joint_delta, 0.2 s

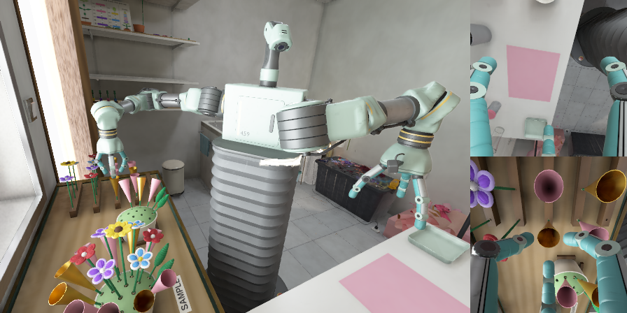R joints 112 103 -119 117 -131 104 52, 269 -538 177, 0 0 -100, -36 93 0, 47, tips 0 -31 147, 27 16 147, -27 16 146. L joints 94 -11 72 139 30 124 97, 254 400 325, 0 0 -100, 0 -100 0, 142, tips 0 82 147, 71 -41 147, -71 -41 147. Torso joints 451. Base. Camera 837 201 591, -87 -33 -36, -38 92 8

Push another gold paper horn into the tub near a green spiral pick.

R497506476494506458506499t500500500i500500500m500499500 L500500500500500500500500 B500500500
